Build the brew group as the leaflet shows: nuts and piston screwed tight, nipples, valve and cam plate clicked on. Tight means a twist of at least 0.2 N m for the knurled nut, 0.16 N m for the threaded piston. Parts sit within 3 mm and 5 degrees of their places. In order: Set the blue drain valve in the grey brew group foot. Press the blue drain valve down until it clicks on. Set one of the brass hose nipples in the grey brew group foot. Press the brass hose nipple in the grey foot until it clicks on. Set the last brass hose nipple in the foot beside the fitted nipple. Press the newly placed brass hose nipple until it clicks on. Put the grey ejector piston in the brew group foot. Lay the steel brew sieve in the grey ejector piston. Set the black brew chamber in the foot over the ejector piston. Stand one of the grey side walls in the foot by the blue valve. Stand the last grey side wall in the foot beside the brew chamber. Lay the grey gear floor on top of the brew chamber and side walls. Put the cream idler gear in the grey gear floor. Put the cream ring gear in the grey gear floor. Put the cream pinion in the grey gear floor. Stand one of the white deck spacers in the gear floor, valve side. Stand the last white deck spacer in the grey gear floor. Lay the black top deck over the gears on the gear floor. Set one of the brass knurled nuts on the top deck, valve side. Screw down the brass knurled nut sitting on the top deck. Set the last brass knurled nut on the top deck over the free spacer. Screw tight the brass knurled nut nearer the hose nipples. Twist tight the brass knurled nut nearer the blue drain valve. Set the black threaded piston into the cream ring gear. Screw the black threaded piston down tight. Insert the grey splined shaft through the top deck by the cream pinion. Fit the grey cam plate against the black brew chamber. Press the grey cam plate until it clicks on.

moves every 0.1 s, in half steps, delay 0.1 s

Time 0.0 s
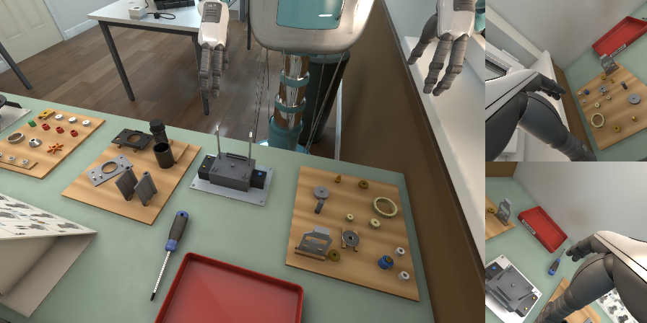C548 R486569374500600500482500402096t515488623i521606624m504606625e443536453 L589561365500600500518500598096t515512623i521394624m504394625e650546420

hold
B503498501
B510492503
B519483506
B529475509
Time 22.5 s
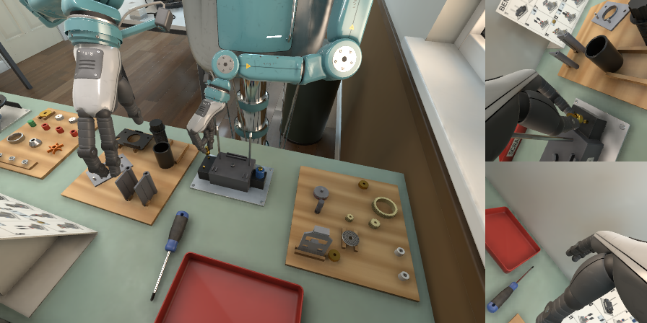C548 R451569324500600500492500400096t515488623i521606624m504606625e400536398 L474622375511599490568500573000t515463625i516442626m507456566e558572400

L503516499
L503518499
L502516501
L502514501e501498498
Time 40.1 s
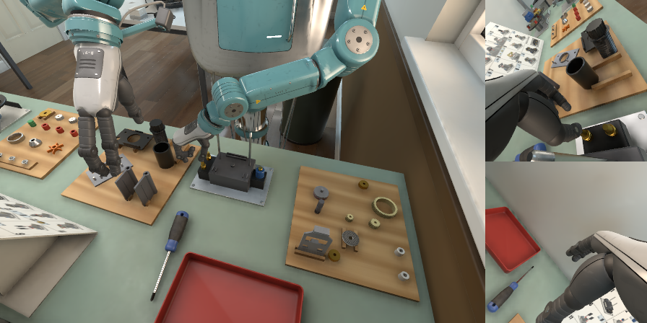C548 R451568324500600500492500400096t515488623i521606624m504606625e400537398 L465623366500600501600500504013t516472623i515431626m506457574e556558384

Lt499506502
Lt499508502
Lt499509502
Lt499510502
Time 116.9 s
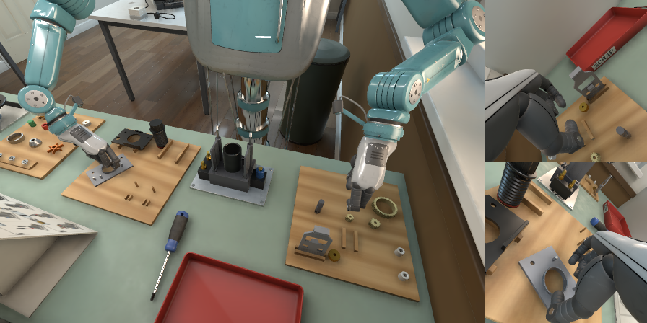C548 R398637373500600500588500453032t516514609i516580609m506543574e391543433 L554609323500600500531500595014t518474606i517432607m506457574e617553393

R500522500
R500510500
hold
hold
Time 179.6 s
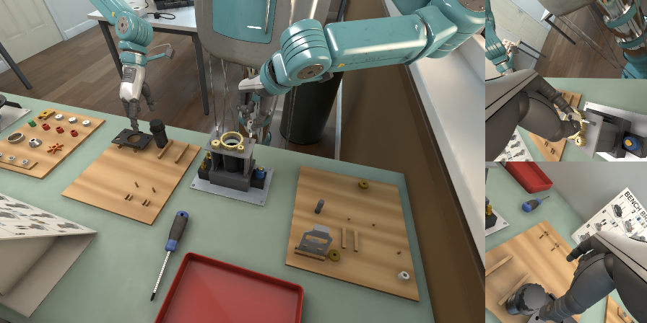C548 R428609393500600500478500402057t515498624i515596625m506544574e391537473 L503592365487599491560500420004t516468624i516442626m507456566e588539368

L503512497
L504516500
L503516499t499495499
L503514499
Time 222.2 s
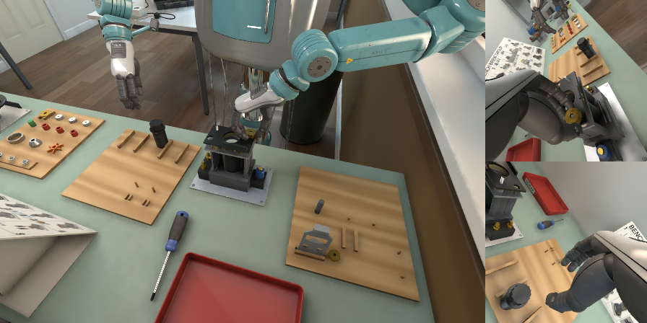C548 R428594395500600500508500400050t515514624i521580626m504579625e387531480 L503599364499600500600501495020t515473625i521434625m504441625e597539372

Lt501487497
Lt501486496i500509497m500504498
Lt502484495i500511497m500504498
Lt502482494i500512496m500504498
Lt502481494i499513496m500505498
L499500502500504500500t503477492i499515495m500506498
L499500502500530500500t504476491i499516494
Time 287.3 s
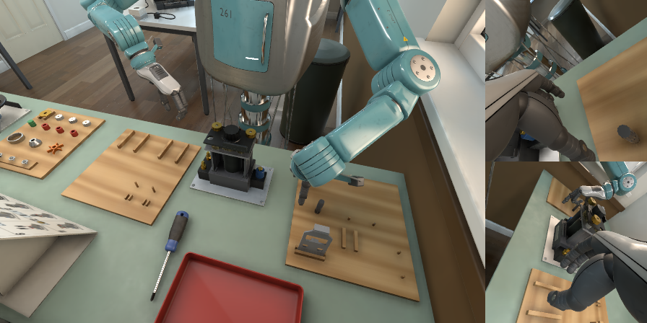C548 R449609400500600500577500436043t514518624i521575625m504575625e390561474 L536628347500600500498500400063t515507624i515401625m506456574e583566367

L544460445500422500500t500488500i500513500
L547462442500416500500t500487500i500513500
L539478451500428500500t500487500i500513500
L524498469500452500500t500488500i500512500
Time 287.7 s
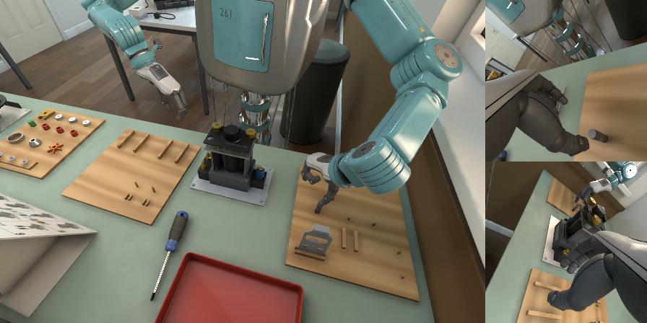C548 R449609400500600500577500436043t514518624i521575625m504575625e390561474 L544621337500600500549500413039t515491624i515417625m506456574e593562369

L510508487500476500500t500490500i500512500
L502506496t500491500i500505500
Lt500493500i500505500
L500500500t500497500
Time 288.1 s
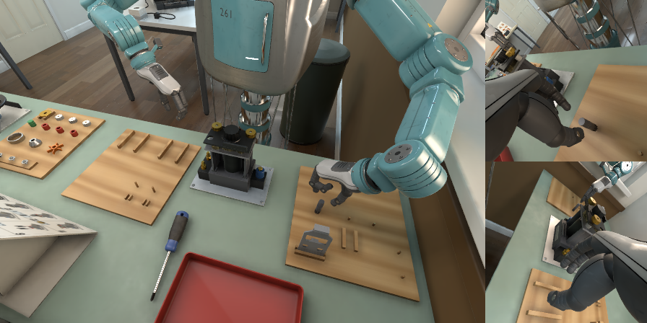C548 R449609400500600501577500436043t514518624i521575625m504575625e390561474 L547621333500600500567500426019t515478624i515430625m506457574e597561370

L500500500500500500500t500498499i500504499
L499506502t500499500i500501500
L498520504t500496499i500504499
L498532504t501490498i501509498m500500497
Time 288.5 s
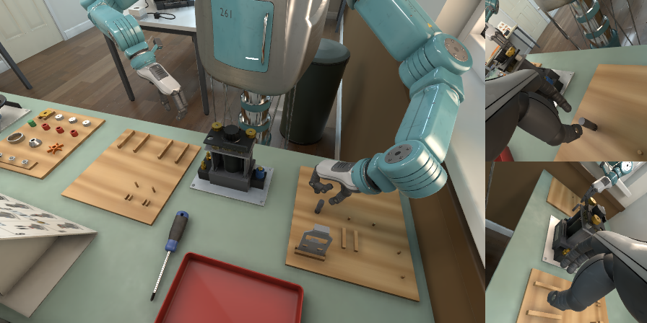C548 R449609400500600501577500436043t514518624i521575625m504575625e390561474 L547621333500600500568500426013t515474624i515433625m506457574e597561370

L499538502t500501500i500499500m500500501
L501534503t500503501m500500501
Li499495501
L500504500
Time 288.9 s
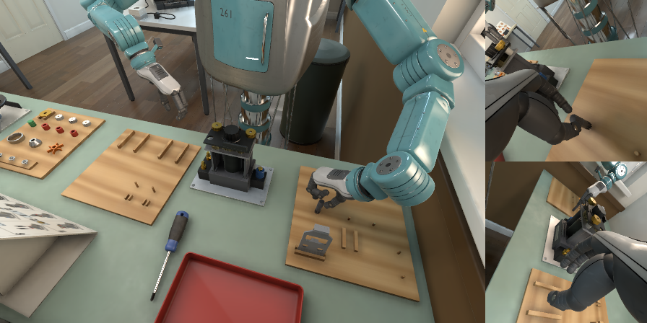C548 R449609400500600501577500436043t514518624i521575625m504575625e390561474 L547628334500600500567500426010t515471624i516435625m506457574e595564371

Lt500498500
Lt500494500i500503500
hold
Li500503500
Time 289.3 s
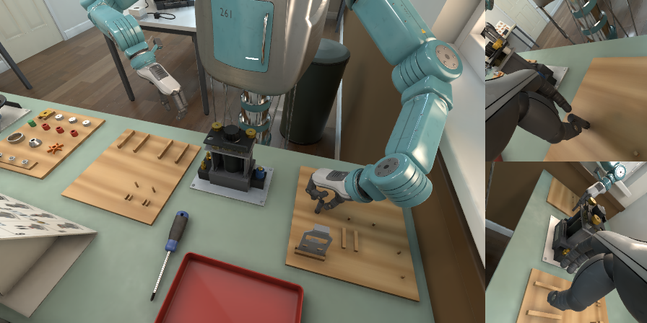C548 R449609400500600501577500436043t514518624i521575625m504575625e390561474 L547629334500600500567500426009t515469624i515435625m506457574e595564371

Lt500496500i500503500
Lt500496500i500503500
Lt500496500i500504500
Lt500496500i500504500
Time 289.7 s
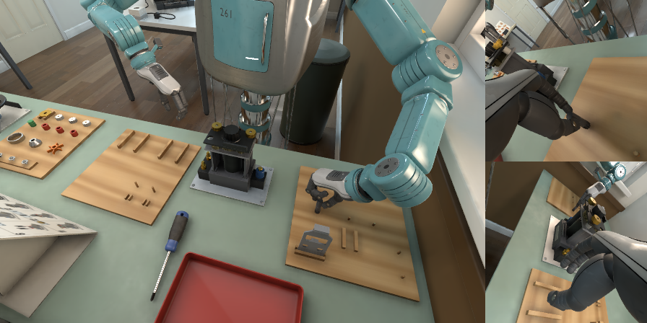C548 R449609400500600501577500436043t514518624i521575625m504575625e390561474 L547629334500600500567500426002t515465624i516438625m506457574e595564371

Lt500499500i500501500
Lt500496498i500503498m500500498
Lt500495498i500504498m500500497
Lt500494498i501505499m500500497
Lm500500497
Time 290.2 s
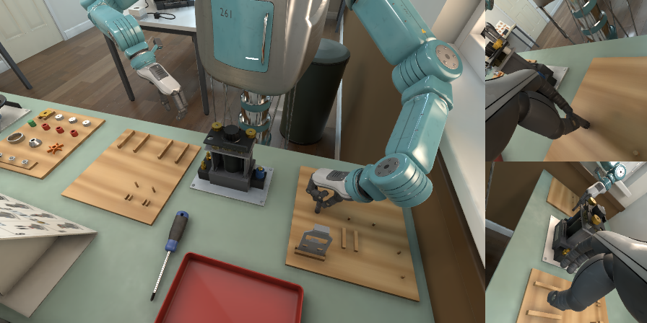C548 R449609400500600501577500436043t514518624i521575625m504575625e390561474 L547629334500600500567500426001t515464624i516439625m506456572e595564371

Lm500500497
Lm500500497
Lm500500497
L500490500
L500476500
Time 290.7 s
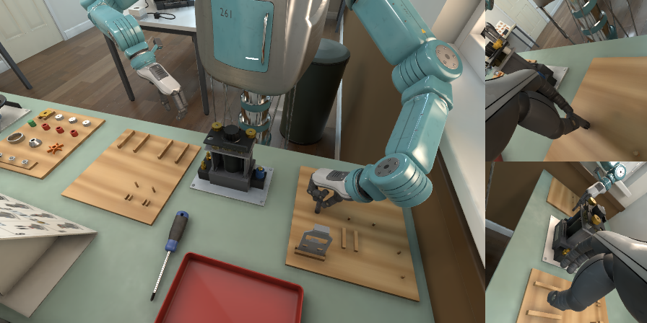C548 R449609400500600501577500436043t514518624i521575625m504575625e390561474 L547629334500600500567500426001t515463624i516439625m506456568e595564371

L496450498
L490428498
L468412498
L445408497e485476479
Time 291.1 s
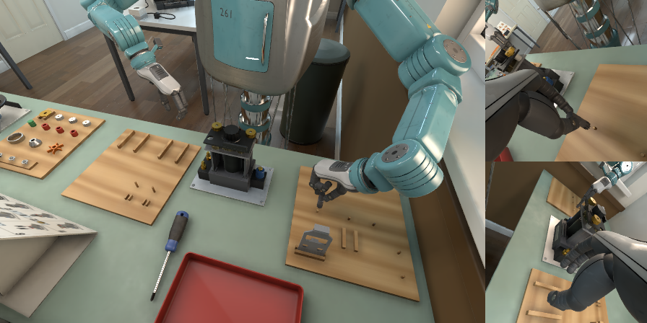C548 R449609400500600501577500436043t514518624i521575625m504575625e390561474 L546619333500600500567500426001t515463624i516439625m506456567e597561370

L425412500
L412422505
L403432515
L399438521
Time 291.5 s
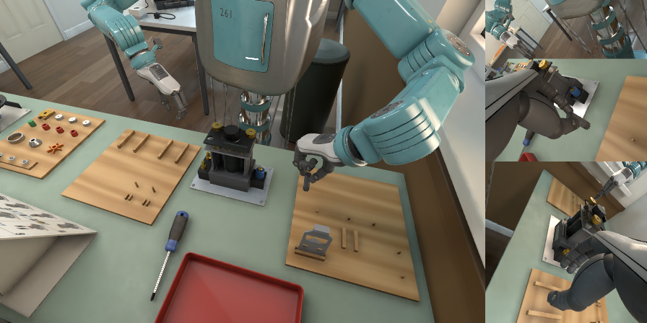C548 R449609400500600501577500436043t514518624i521575625m504575625e390561474 L531601334500600500567500426001t515463624i516439625m506456567e591557365

L397446530
L397452536
L399458546
L400462554
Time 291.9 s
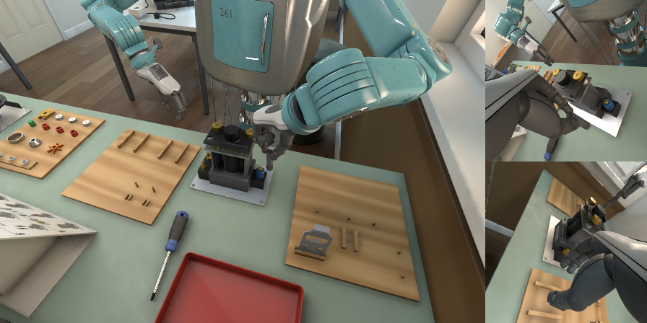C548 R449609400500600501577500436043t514518624i521575625m504575625e390561474 L507588341501600500567499426001t515463624i516439625m506456567e573557359

L403470562e441498491
L407478570501500503500
L421492574
L435508569
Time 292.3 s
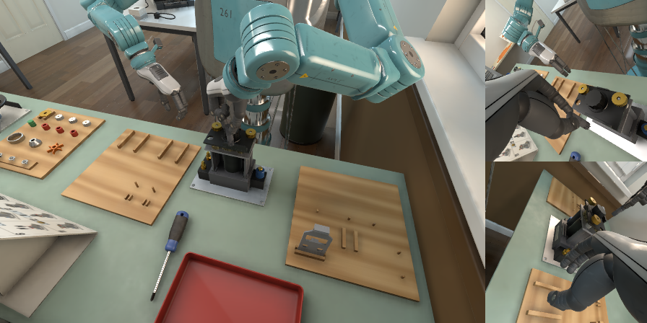C548 R449609400500600501577500436043t514518624i521575625m504575625e390561474 L489582353500600500567500426001t515463624i516439625m506456567e563557358

L459520548
L479524524t501495499m500500499
L494518510
hold
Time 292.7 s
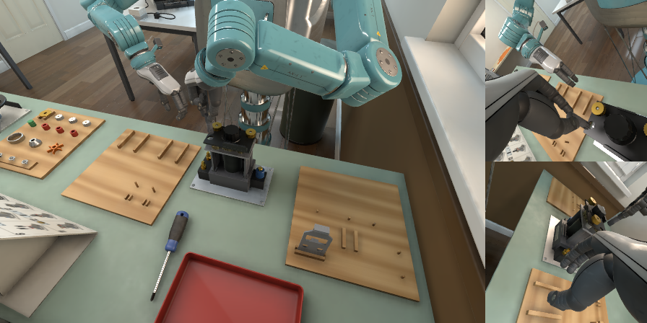C548 R449609400500600501577500436043t514518624i521575625m504575625e390561474 L479585363500600500567500426001t515463624i516439625m506456567e557560359

hold
hold
L502508496506500507500
L504514495510500513500
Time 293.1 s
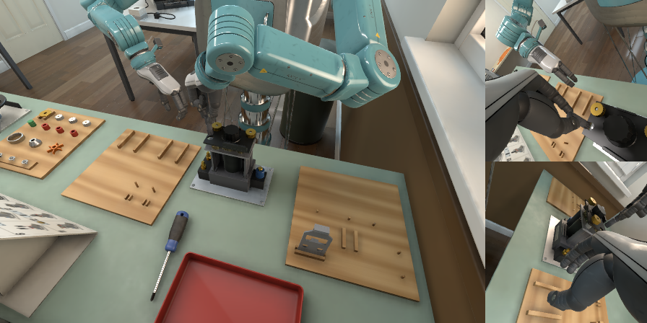C548 R449609400500600501577500436043t514518624i521575625m504575625e390561474 L479586364499600501567501426001t516463624i516439625m506456566e557561359

L504518495509500510500
L503516497505500504500
L500514500
L500510500502500501500
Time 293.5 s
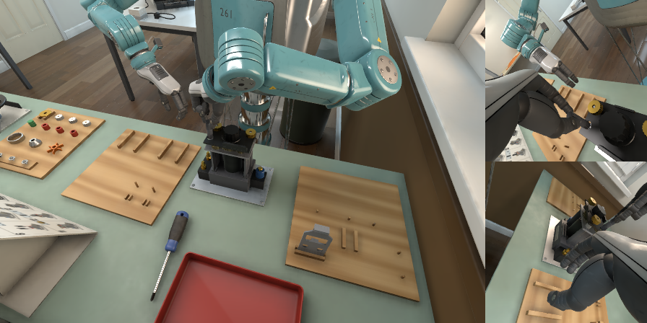C548 R449609400500600501577500436043t514518624i521575625m504575625e390561474 L479590363493600506567509426001t516463624i516439625m506456566e560564361

L500506500
hold
hold
L500508500
L500516500
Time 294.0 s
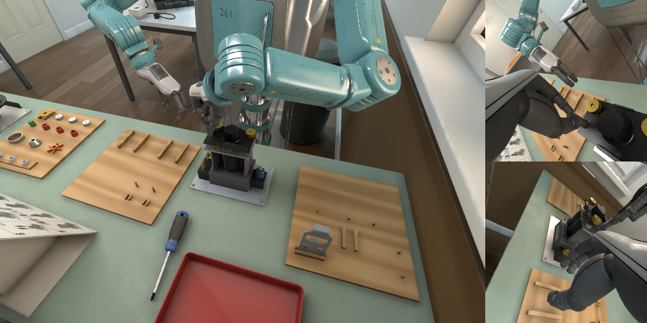C548 R449609400500600501577500436043t514518624i521575625m504575625e390561474 L479591363493600507567510426001t516463624i516439625m506456566e560565361

L500520500
L500516500
L500510500
hold
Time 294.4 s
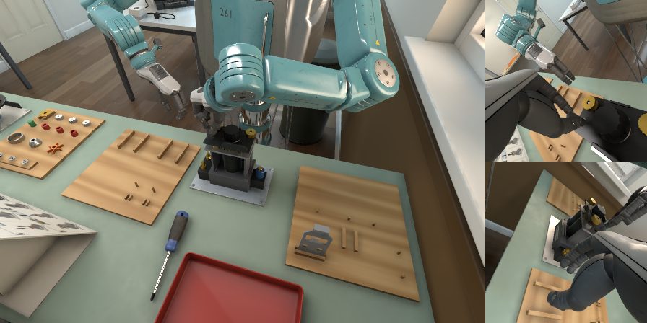C548 R449609400500600501577500436043t514518624i521575625m504575625e390561474 L479594363493600507567510426001t516463624i516439625m506456566e560566362

hold
hold
Lt501498499i500503499
Lt500499500i500501500
L500498500t500501500i500499500
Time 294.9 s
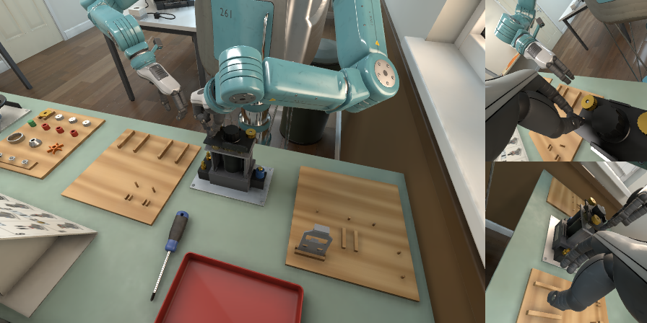C548 R449609400500600501577500436043t514518624i521575625m504575625e390561474 L479595363493600507567510426001t516464624i516439625m506456566e560566362

Lt500502500i500498500
Lt500502500i500497500
Lt500503500i500497500
Lt500505500m500500502
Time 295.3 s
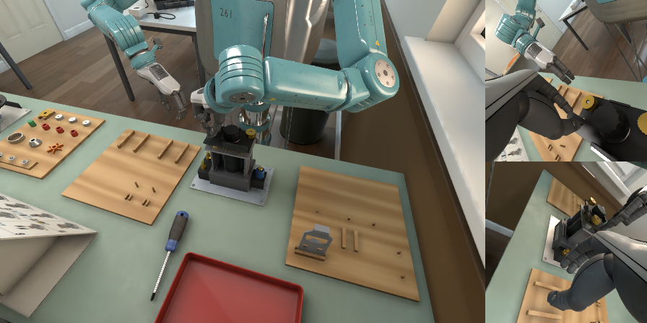C548 R449609400500600501577500436043t514518624i521575625m504575625e390561474 L479595363493600507567510426004t516466625i516437626m506456566e560566362

Li499500500
Lm500500502
Lm500500502
Lm500500502
Lm500500502
L500492500m500500502
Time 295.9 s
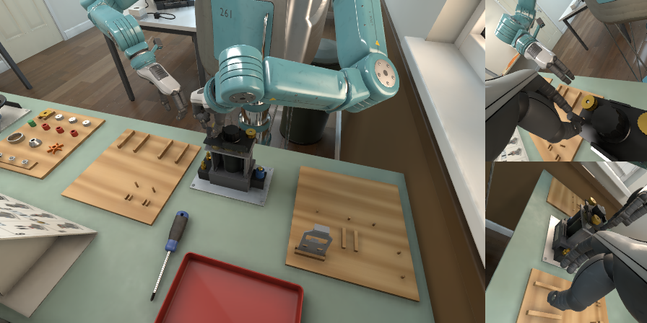C548 R449609400500600501577500436043t514518624i521575625m504575625e390561474 L479595363493600507567510426009t515470624i515436626m506456569e560566362

L500478500m500500502
L507464494498498499500t500505500i500495500m500500502
L518458482498494499500t500510500i500490500m500500502
L539464462499488497500m500500502
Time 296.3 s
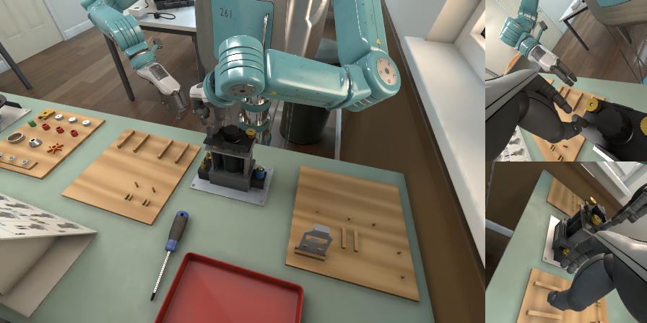C548 R449609400500600501577500436043t514518624i521575625m504575625e390561474 L479590363493600506567509427010t515471624i515435626m506457571e560565361

L562480437499482497500m500500502
L579496422497478497500
L586510416497478497500
L587518414497478497500t500501500
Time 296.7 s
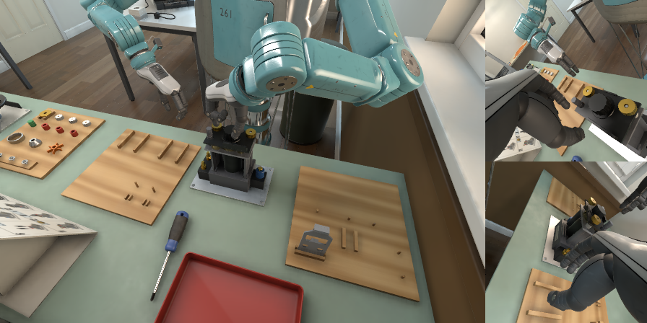C548 R449609400500600500577500436043t514518624i521575625m504575625e390561474 L491585351494600504576507435023t515480624i515426626m506457574e570561360

L587524414497478497500e555482507
L584526415497478497500e547482506
L585530418495480496500
L583532417495480496500
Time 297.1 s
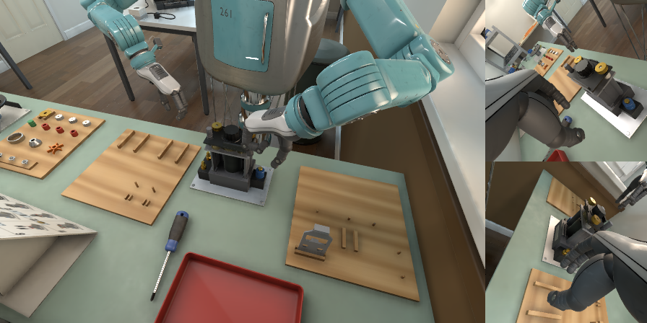C548 R449609400500600500577500436043t514518624i521575625m504575625e390561474 L510590332496600502585505448024t515481624i515426626m506457574e582557362

L584534415495478496500
L579536422495478496500
L572536430497480497500
L555534445496484498500
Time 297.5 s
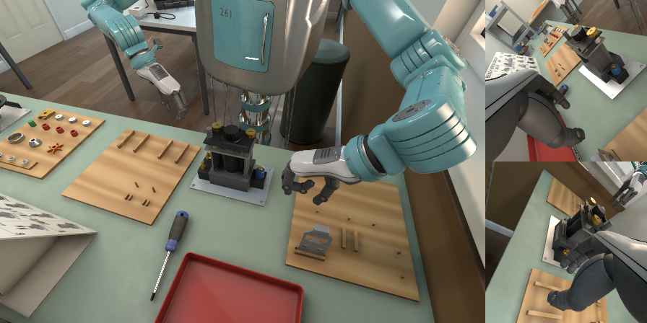C548 R449609400500600500577500436043t514518624i521575625m504575625e390561474 L528597315498600498593501462024t515481624i515426626m506457574e586556362

L533528466496490498500
L515520484496494498500
L505508493
L501502498
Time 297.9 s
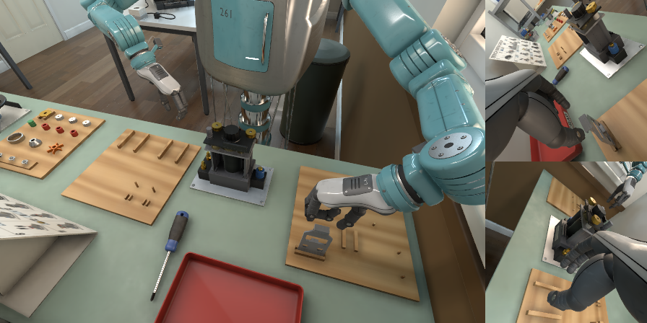C548 R449609400500600501577500436043t514518624i521575625m504575625e390561474 L536603306499600496595500470024t515481624i515426626m506457574e585556362

hold
hold
L500516506
L501532509497500501500
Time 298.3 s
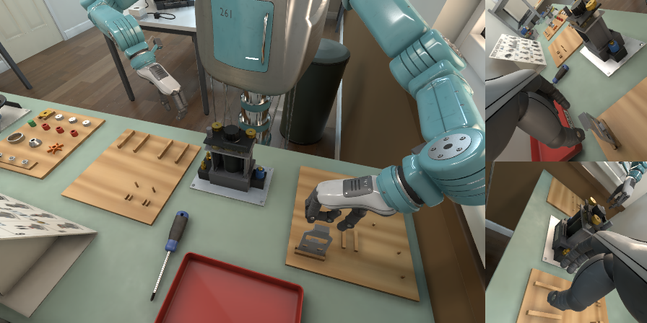C548 R449609400500600501577500436043t514518624i521575625m504575625e390561474 L536604306499600496596500471024t515481624i515426626m506457574e586557362

L501540509497500503500
L500538504
L499524502
hold
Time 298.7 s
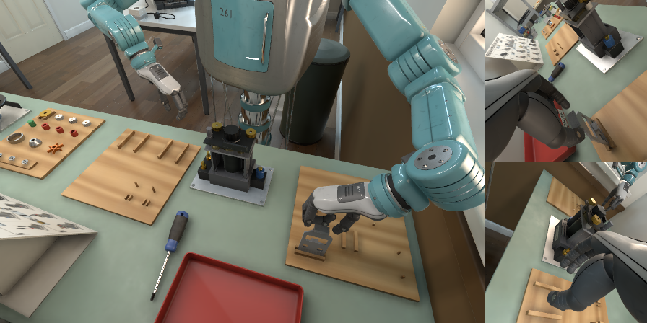C548 R449609400500600501577500436043t514518624i521575625m504575625e390561474 L536612308498600494596500471024t515481624i515426626m506457574e586560364

hold
Lt500497500i500504500
Lt500495500i500506500
Lt500495500i500506500
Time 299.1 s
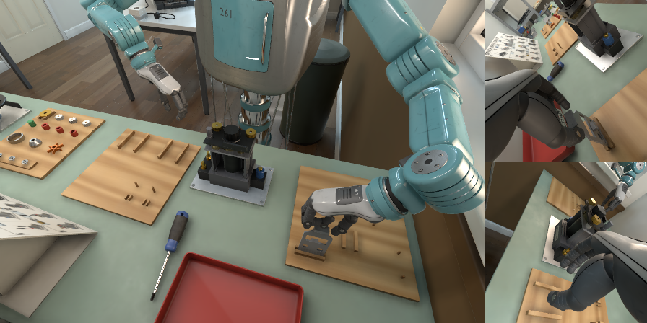C548 R449609400500600501577500436043t514518624i521575625m504575625e390561474 L536612308498600494596500471022t515479624i515428626m506457574e586560364

Lt500495500i500506500
Lt500496500i500506500
Lt500496500i500506500
Lt500498499i501504499
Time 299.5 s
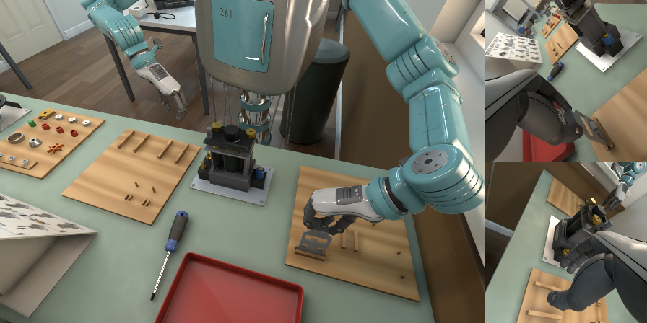C548 R449609400500600501577500436043t514518624i521575625m504575625e390561474 L536612308498600494596500471015t515475625i515434626m506457574e586560364

Lt500493498i501507497m500500498
Lt501488497i502511496m500500497
Lt501487497m500500497
Lm500500497
Lm500500497
Lm500500497
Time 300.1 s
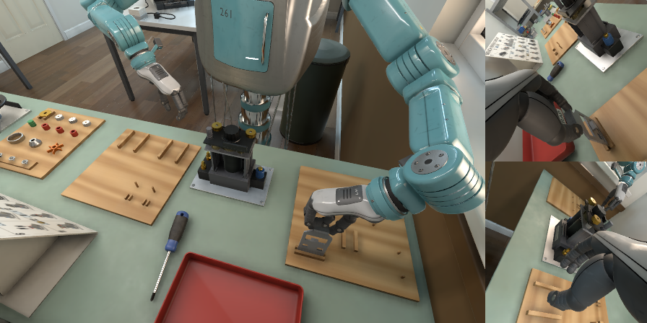C548 R449609400500600501577500436043t514518624i521575625m504575625e390561474 L536612308498600494596500471013t516474624i516435625m507456571e586560364

Lm500500497
hold
L500498500m500500497
L500486500
L499466502m500500497
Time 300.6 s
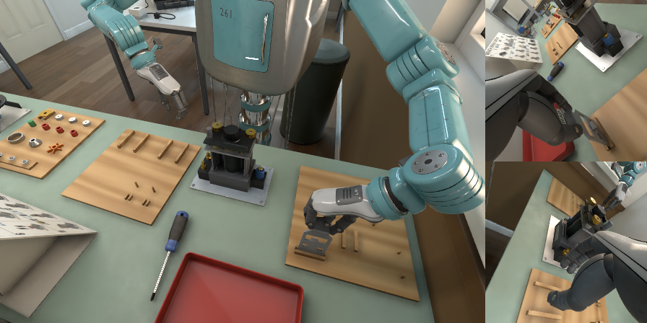C548 R449609400500600501577500436043t514518624i521575625m504575625e390561474 L536612308498600494596500471013t516474624i516435625m507456566e586560364

L496438505
L491416511e523468496
L481402531m500499499
L467400554503500499500
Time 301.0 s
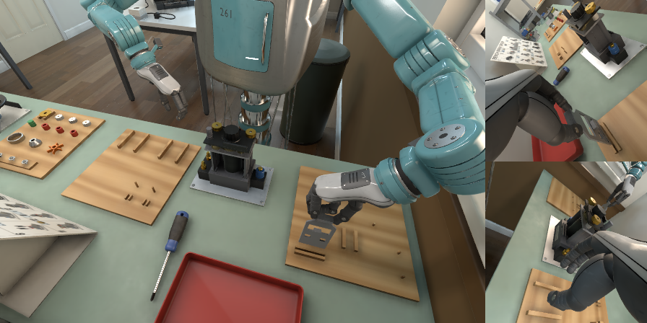C548 R449609400500600501577500436043t514518624i521575625m504575625e390561474 L535600309498600494596500471013t516474624i516435625m507456564e590556364

L455406573
L449418583
L444430590504502500500
L440436594
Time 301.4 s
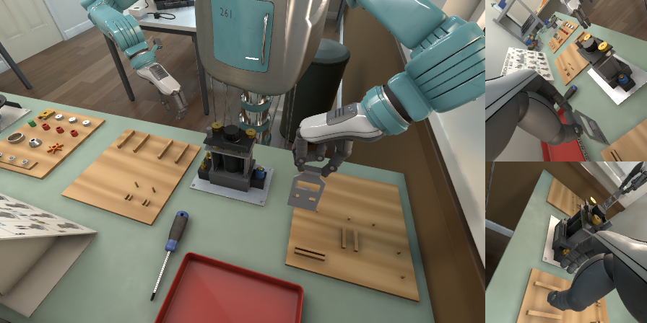C548 R449609400500600501577500436043t514518624i521575625m504575625e390561474 L525578325499600495596499471013t516474624i516435625m507455563e596550365

L437442597504500500500
L435448601
L434456603504500500500e472496484
L434462603e461496480
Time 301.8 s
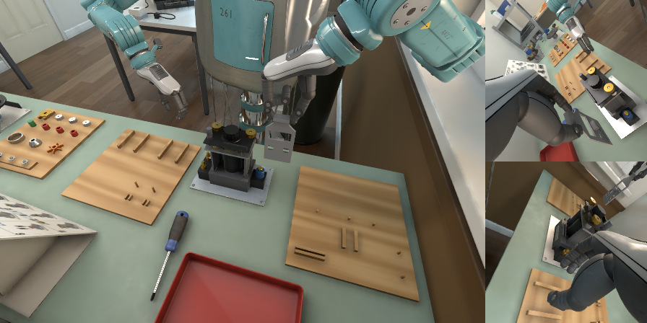C548 R449609400500600501577500436043t514518624i521575625m504575625e390561474 L514568344500600497596499470013t516474624i516435625m507455563e593549363

L434470605504502500500e449500477
L435480601506502500500
L446500584
L462524562
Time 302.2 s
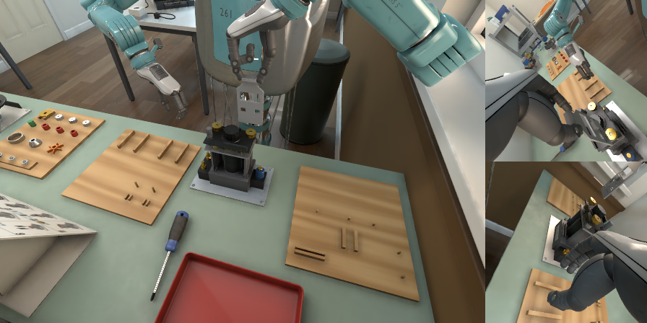C548 R449609400500600501577500436043t514518624i521575625m504575625e390561474 L500561366501600499595499470013t516474624i516435625m507455563e583549359

L479552535
L493574512
L499584502
L502586501
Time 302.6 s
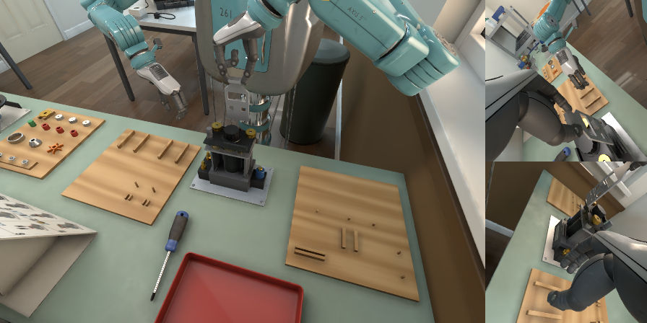C548 R449609400500600501577500436043t514518624i521575625m504575625e390561474 L495571375500600500595500470013t516474624i516435625m507455563e580555360

L503584499
L503582499
L500564500
L500544500
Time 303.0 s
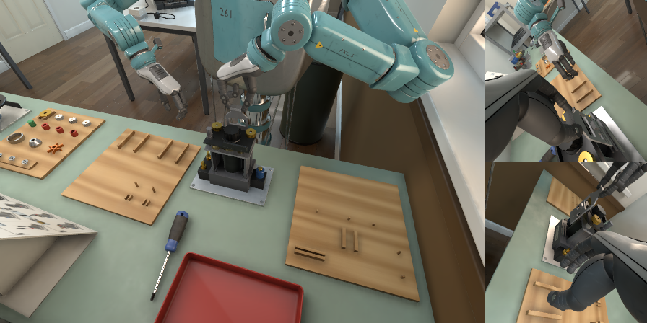C548 R449609400500600500577500436043t514518624i521575625m504575625e390561474 L495589375500600500595500469013t515474624i516435625m507455563e585562365

L500522500
hold
hold
hold
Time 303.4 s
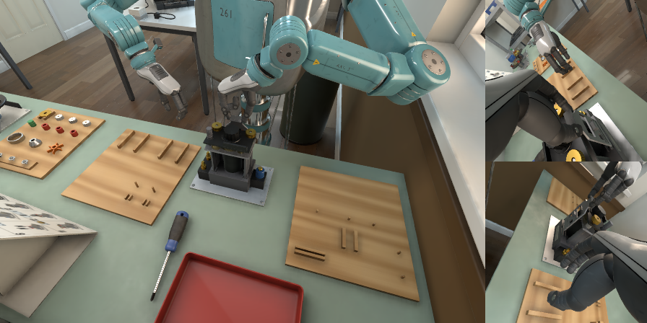C548 R449609400500600501577500436043t514518624i521575625m504575625e390561474 L495595375500600500595500470013t516474624i516435625m507455563e586564367

L501502498500500504500
L502506494498500510500
L502508494498498514500
L502506494499498513500
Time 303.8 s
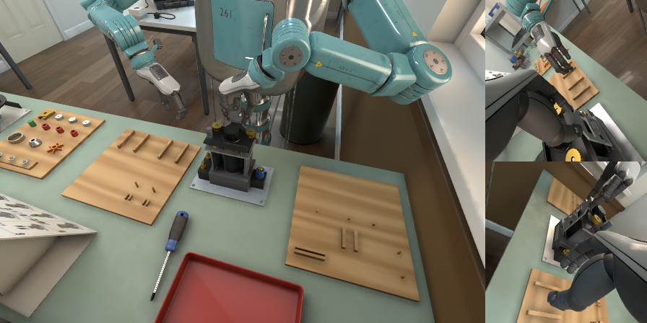C548 R449609400500600501577500436043t514518624i521575625m504575625e390561474 L495596374497600500595503470013t516474624i516435625m507455563e588564368

L500504496498500510500t502488497
L499504497500500506500
hold
hold
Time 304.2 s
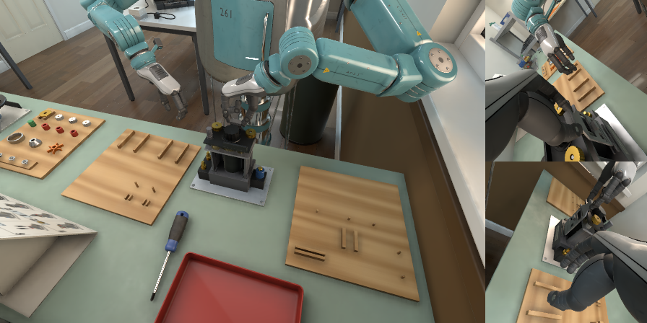C548 R449609400500600501577500436043t514518624i521575625m504575625e390561474 L495597373489599499595510470013t516473624i516435625m507455563e592565370

hold
L500502500497502501500
L500504500495504502500
L499506502
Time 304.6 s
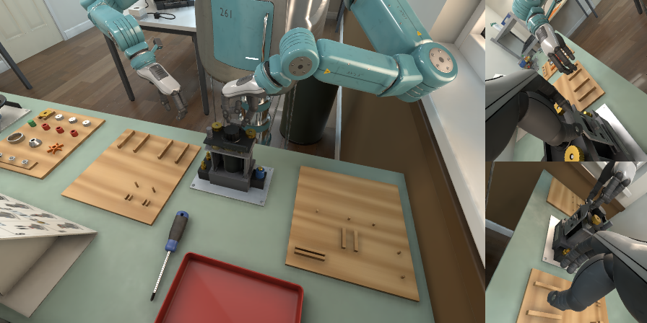C548 R449609400500600501577500436043t514518624i521575625m504575625e390561474 L495597373489599498595510470013t517473624i516435625m507455563e592565370

L500506500
L498506499
L500506500
hold
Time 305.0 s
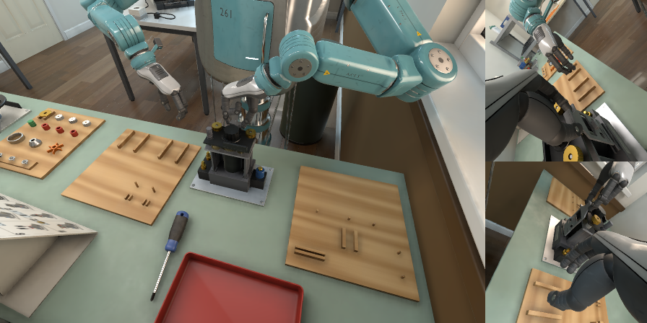C548 R449609400500600500577500436043t514518624i521575625m504575625e390561474 L494598373488599497594511468013t517473624i516435625m507455563e592565370

hold
hold
L501500498
L501496498
L499496497
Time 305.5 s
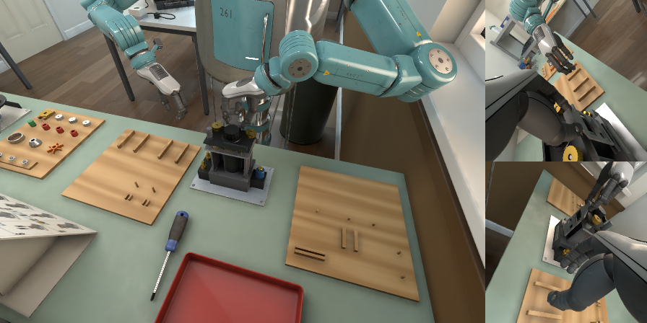C548 R449609400500600501577500436043t514518624i521575625m504575625e390561474 L494598373488599497594510468013t517473624i516434625m507455563e592565370

L499496497
L499498497
hold
L500504500
